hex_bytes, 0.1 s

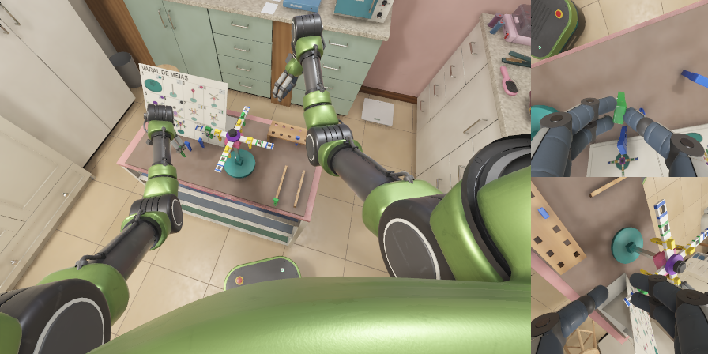R 60 611 638, -42 86 -27, -55 -48 -68, 23, tips 0 -20 145, 12 19 146, -12 19 146. L -372 791 525, 10 99 -6, -76 11 64, 7, tips 0 13 145, 12 -11 147, -12 -13 146. Base. Camera 934, 0 90 44, 100 0 0

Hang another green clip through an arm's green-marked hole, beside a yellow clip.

800800800800800800D1D800800800800800800800800800800800800800800800FFF8008008008008008008008008007F3801809
